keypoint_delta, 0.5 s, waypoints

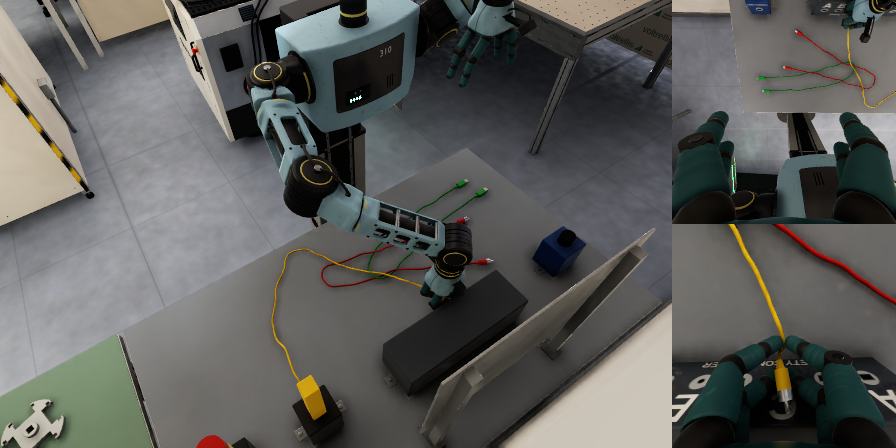R 190 914 473, 0 100 0, 86 0 51, 0, tips 19 -8 131, 19 8 132, -19 2 128, -19 -7 128. L 272 509 796, 0 100 0, -84 0 -54, 112, tips 19 66 131, 19 -66 131, -19 -66 131, -19 66 131. Base. Camera 966, -5 79 61, 100 6 0

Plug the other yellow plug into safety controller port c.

R500500500504500502496500498t500512495i500482492m500494497r500506497 L500500500 B500500500
